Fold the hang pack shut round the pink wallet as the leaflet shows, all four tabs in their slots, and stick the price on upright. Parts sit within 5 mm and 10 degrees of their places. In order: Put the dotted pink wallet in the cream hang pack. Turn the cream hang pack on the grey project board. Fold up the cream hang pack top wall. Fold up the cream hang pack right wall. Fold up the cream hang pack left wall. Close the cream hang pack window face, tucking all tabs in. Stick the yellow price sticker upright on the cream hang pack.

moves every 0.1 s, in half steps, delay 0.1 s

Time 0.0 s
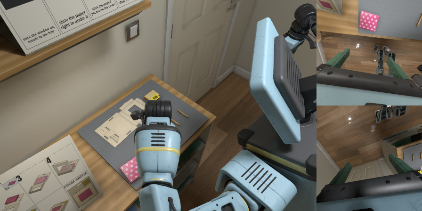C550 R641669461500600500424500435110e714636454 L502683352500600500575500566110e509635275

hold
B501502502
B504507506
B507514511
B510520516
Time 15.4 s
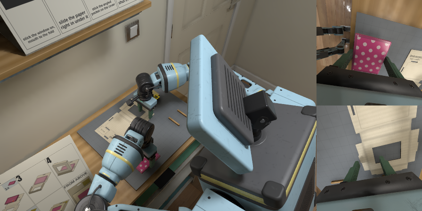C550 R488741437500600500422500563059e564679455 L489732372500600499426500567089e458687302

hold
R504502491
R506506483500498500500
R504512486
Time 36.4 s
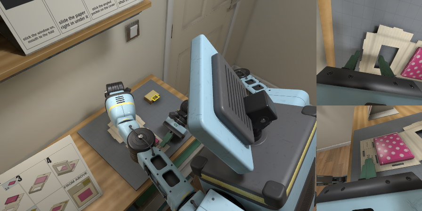C550 R509742392442551436426500567000e607704468 L456742428499600501574502432055e492681359

L496502500
L498502501500500500484
hold
hold
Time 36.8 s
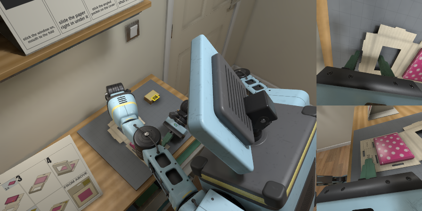C550 R509742392442551436426500567000e607704468 L456743428499600501574502432053e495682360

hold
hold
L493498504503498505500
L493498504507498508500
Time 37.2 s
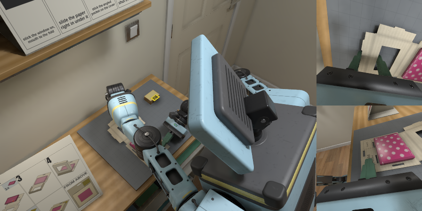C550 R509742392442551437426499567000e607704468 L457743428499600501573502432043e495682360

L494498501511498510500
L494498501512500512500e444488452
L496498500512500512500
L496498500517500518500
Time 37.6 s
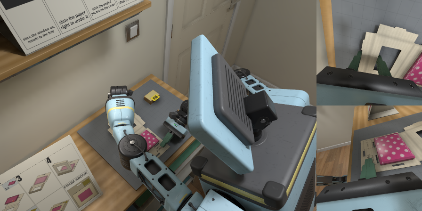C550 R509742392442551436426500567000e607705468 L456743428491599508573512433043e483681351

L497496499523500524505
L498496497524498525500
L500498496523498524504
L502500496523500524500
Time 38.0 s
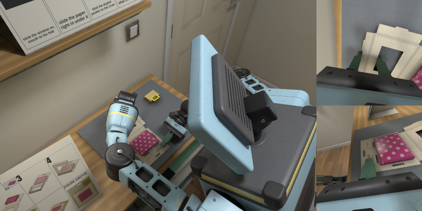C550 R509742392442551436426500567000e607705468 L456741428474594523569535437042e473678341

L504498495523500524490
L504498495523500524500
L504498495523500524490e486496476
L504500495523500524500
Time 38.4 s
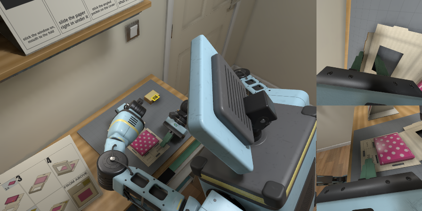C550 R509742392442551436426500567000e607705468 L457741427457581539560558445032e468678333

L504500495522500522490
L504506495518500519500
L502506496515500517492
L505508497508500509500
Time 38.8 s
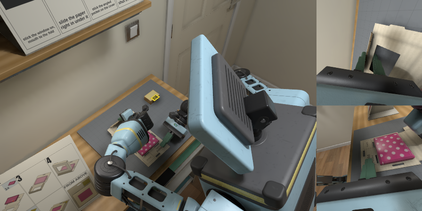C550 R509742392442551436426500567000e607704468 L457740426443564551548577457019e466680329

L505508497501500502491
L507506496
L505504497
L502504499499500498496
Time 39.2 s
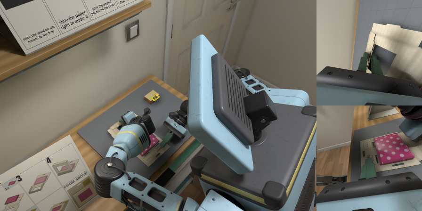C550 R509742392442551437426499567000e607704468 L458741426442563552546578457011e466681329

hold
hold
hold
L498494501
L498488501499500498540
